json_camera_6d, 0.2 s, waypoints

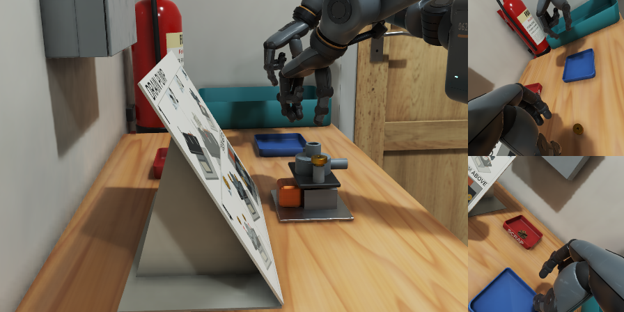R 114 -182 1289, 2 96 27, -98 7 -18, 14, tips 17 26 124, 25 67 125, 6 44 75, -13 40 66. L 136 -77 1024, 2 96 27, 66 19 -73, 37, tips 17 -20 124, 26 -74 124, 6 -74 124, -13 -40 67. Camera 341, -2 -96 -27
{"right": {"position": [0.114, -0.182, 1.289], "rotation": [0.190, 0.257, -0.948, -0.982, 0.073, -0.177], "gripper": 0.014, "thumb": [0.017, 0.026, 0.124], "index": [0.025, 0.067, 0.125], "middle": [0.006, 0.044, 0.075], "ring": [-0.013, 0.040, 0.066]}, "left": {"position": [0.136, -0.077, 1.024], "rotation": [0.753, -0.193, 0.628, 0.657, 0.190, -0.730], "gripper": 0.037, "thumb": [0.017, -0.020, 0.124], "index": [0.026, -0.074, 0.124], "middle": [0.006, -0.074, 0.124], "ring": [-0.013, -0.040, 0.067]}}

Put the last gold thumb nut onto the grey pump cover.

{"right": {"position": [0.114, -0.182, 1.289], "rotation": [0.193, 0.255, -0.947, -0.981, 0.070, -0.181], "gripper": 0.014, "thumb": [0.017, 0.025, 0.124], "index": [0.025, 0.068, 0.125], "middle": [0.006, 0.044, 0.073], "ring": [-0.013, 0.040, 0.065]}, "left": {"position": [0.136, -0.081, 1.049], "rotation": [0.492, -0.237, 0.838, 0.870, 0.124, -0.476], "gripper": 0.036, "thumb": [0.017, -0.020, 0.124], "index": [0.026, -0.073, 0.125], "middle": [0.006, -0.074, 0.125], "ring": [-0.013, -0.040, 0.066]}}
